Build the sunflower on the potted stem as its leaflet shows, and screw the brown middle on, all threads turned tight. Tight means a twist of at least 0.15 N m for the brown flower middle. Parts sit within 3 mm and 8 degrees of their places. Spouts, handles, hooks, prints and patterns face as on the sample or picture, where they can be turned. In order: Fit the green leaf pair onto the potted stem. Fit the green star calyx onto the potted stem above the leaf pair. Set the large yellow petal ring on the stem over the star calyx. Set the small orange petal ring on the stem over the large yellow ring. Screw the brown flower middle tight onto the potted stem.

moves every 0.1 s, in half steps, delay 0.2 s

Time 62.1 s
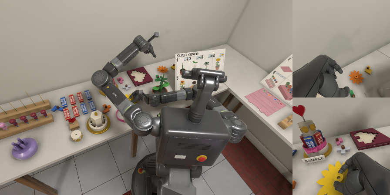C550 R491717424430571496494499600011t516528624i516562626m507544567r490540559l479540553e603683414 L528661485557581513524499403024t515480625i515426626m507457574r490460566l479461559e454654398

R514398500500504500500m499500500l500500501e516430513
R522394500500506500500i501494498m500500502r499501501e525394514
R528390501500508500500m500500502e528378508
R529390500498508499500e530372498
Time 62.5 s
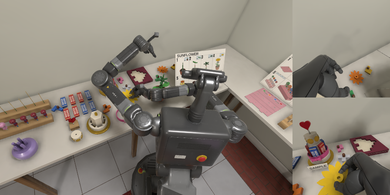C550 R493700424429571497495499600012t515527625i515563626m506544565r490542558l478541553e604668416 L528661485557581513524499403024t515480625i515426626m507457574r490460566l479461559e454654398

R529390500498510499500e532374487
R529388500500510500500t502507498r500500501e537380479
R533392500501508498500t502506499l501500501e541396474 Le519504519
R542396505501508498500e551404469
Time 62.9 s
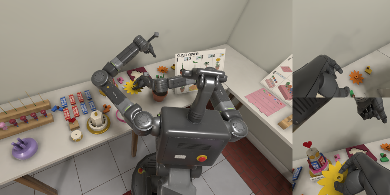C550 R499678425429571501502500600012t515527625i515563626m507544566r490542558l478541553e609640414 L528661485557581513524499403024t515480625i515426626m507457574r490460566l479461559e454654398

R558408509500510500500t500506499e565428473
R575422513500510500500e579460484
R592450516500510500500
R602472523500510500500
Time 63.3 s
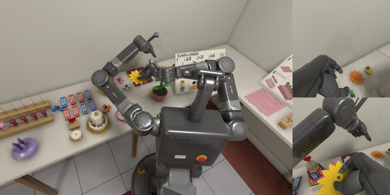C550 R509658427430571506508499600012t516527625i515563625m507544566r490542559l479541554e619622407 L528661485557581514524499403024t515480625i515426626m507457574r490460566l479461559e454654398

R608492524500510500500
R607504522498508499500e607546507
R600514519498508499500
R585524517500506500500
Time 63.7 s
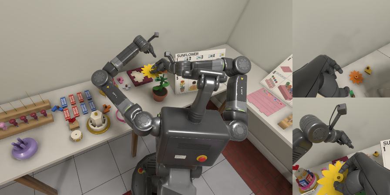C550 R529653432430570511515499599012t516527625i515563626m507544566r490542559l479541554e639623406 L528661485557581513524499403024t515480625i515426626m507457574r490460566l479461559e454654398

R551530509501504498500
R521532504
R501522498
R495512497
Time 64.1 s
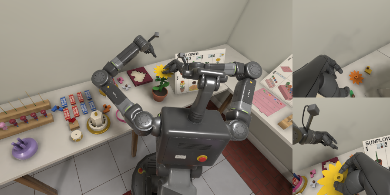C550 R544657436430570514518499598012t516527625i515563626m507544566r490542559l479541554e651629405 L528661485557581513524499403024t515480625i515426626m507457574r490460566l479461559e454654398

hold
hold
R498500496
hold
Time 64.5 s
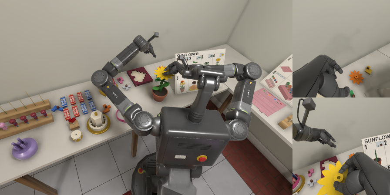C550 R544659436431571514518499598012t516527625i515563626m507544566r490542559l479541554e651630405 L528661485557581513524499403024t515480625i515426626m507457574r490460566l479461559e454654398

hold
R495498497
R493498496
hold
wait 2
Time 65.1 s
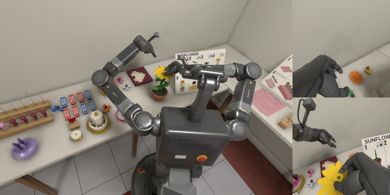C550 R544659436431571514519499598012t516527625i515563626m507544566r490542559l479541554e650629405 L528661485557581513524499403024t515480625i515426626m507457574r490460566l479461559e454654398

R498502496i501495499m500500501
R498506499497500501500t501505499
R500510500494500501500r500500501
R498512499i500495499m500500501
R497512498t500505499
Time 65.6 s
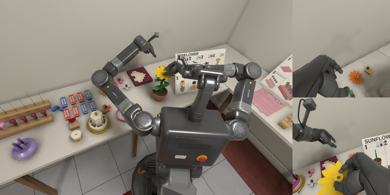C550 R544659436431571513519500598012t516527625i516563626m507544567r490542559l479541554e651630405 L528661485557581513524499403024t515480625i515426626m507457574r490460566l479461559e454654398

R498512496
R498512496
R498512496
R496514495
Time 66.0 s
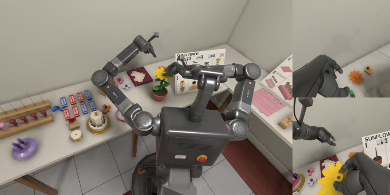C550 R544662436430571512518502598012t516527625i515563626m507544568r490542560l479541554e651631406 L528661485557581513524499403024t515480625i515426626m507457574r490460566l479461559e454654398

R496514495
R498514496
R498512496
R498512496
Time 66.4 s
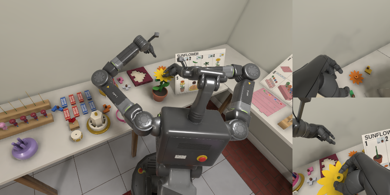C550 R544664436430571512519502598012t516527625i515563626m507544568r490542560l479541554e651633407 L528661485557581513524499403024t515480625i515426626m507457574r490460566l479461559e454654398

R495512497
R495514497
R496514495
R498512496
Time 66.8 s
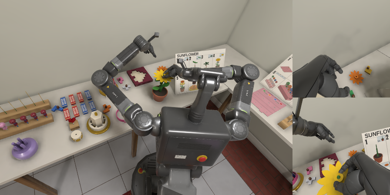C550 R544666436430571512519502598012t516527625i515563626m507544568r490542560l479541554e651634407 L528661485557581513524499403024t515480625i515426626m507457574r490460566l479461559e454654398

R498512496
R498512496
R496514495
R498512496
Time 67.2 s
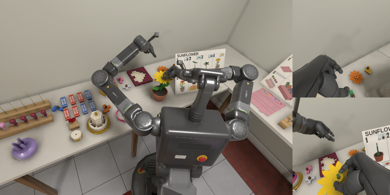C550 R544669436430571512518502598012t516527625i515563626m507544568r490542560l479541554e651635408 L528661485557581513524499403024t515480625i515426626m507457574r490460566l479461559e454654398

hold
R498504496
hold
hold
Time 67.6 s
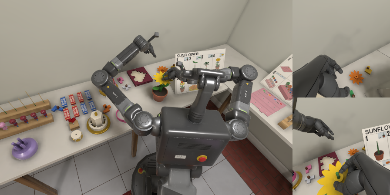C550 R544670436430571512519502598012t516527625i515563626m507544568r490542560l479541554e651636408 L528661485557581513524499403024t515480625i515426626m507457574r490460566l479461559e454654398

hold
R495500497t500504499i501496499
Rt500501500i500499500
R495496497t500499500i500501500
Rt500499500i500501500
R498496496t500498500i499502500
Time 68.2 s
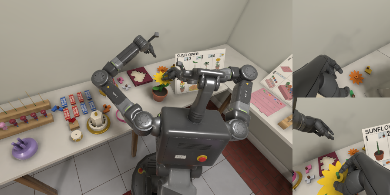C550 R544670436430571512519502598012t516527625i515564626m507544568r490542560l479541554e650636408 L528661485557581513524499403024t515480625i515426626m507457574r490460566l479461559e454654398

Rt500497500i499503500
Rt500495500i500507500m500500501r500500501l500500501
Rt499497500m500500502r500500502l500500502
hold
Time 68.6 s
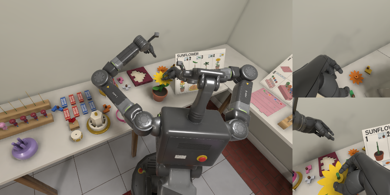C550 R544670436430571512519502598017t516524625i515567626m507544568r490542560l479541554e651636408 L528661485557581513524499403024t515480625i515426626m507457574r490460566l479461559e454654398

Rm500500502r500500502l500500502
R498500496m499500504r500500502 L499502497
R503494495t500498500i500502500m499500504r500500502l500500502 L504512505
R512484493i500502499 L510526514499502497500
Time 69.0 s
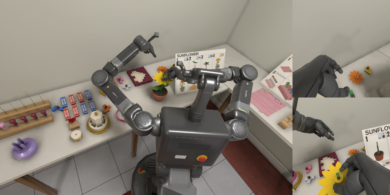C550 R544670436430571512519502598022t515521625i515572626m507544571r490542563l478540557e651636408 L528661485557581513524499403024t515480625i515426626m507457574r490460566l479461559e454654398

R524470492r500499501 L520546527500504496500
R537456491r500499501l501499501 L529564540500506496500
R550444492 L537580550502506497500
R558438495r500499501e560492463 L539588554503506495500
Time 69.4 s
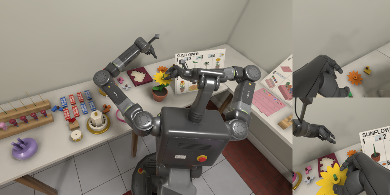C550 R551663435430571512519502598024t515520625i515574625m506544574r490541565l478540559e656634405 L533671492559580511521498402024t515480625i515426626m507457574r490460566l479461559e457657401

R557440496e554496464 L541590555503506495500
R550448496 L541590555502506494500
R535466497 L541592555502506494500
R522478500 L541592555502506494500
